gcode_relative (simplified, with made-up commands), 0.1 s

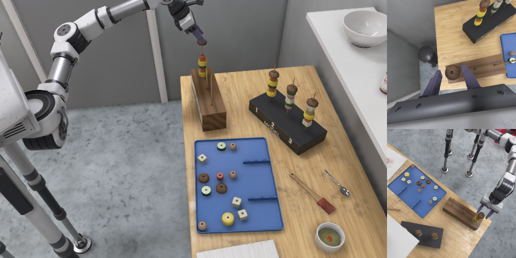R 893 151 281, 48 -21 -85, -39 -92 1, 48. Base. Camera 277 -837 1044, 33 58 -74, 84 -54 -5

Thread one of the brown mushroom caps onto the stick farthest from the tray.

G91 G1 X0.7 Y-0.4 Z1.2 A1.7 B3.8 C0.0 S10.0
